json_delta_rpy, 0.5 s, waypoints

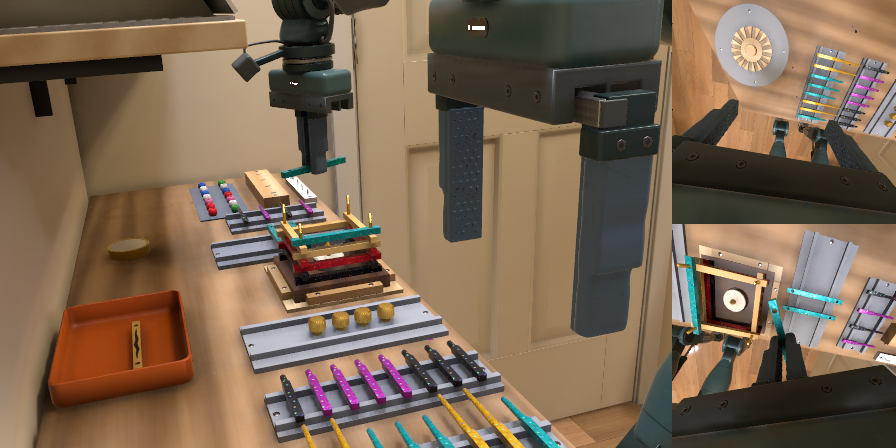R 496 -352 123, 0 -1 -100, 45 -89 1, 7. L 533 207 201, 0 0 -100, 0 -100 0, 110. Base. Camera 695 470 322, -25 -91 -32, -96 28 -6

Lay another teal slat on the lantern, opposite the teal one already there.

{"right": {"position": {"x": 12.3, "y": 46.4, "z": -19.1}, "rotation": {"roll": 0.2, "pitch": -0.1, "yaw": -25.5}, "grip": 0.00}, "left": {"position": {"x": -0.1, "y": 0.0, "z": 0.0}}, "base": {"forward": 0.3, "left": 0.2, "turn_left": 0.0}}
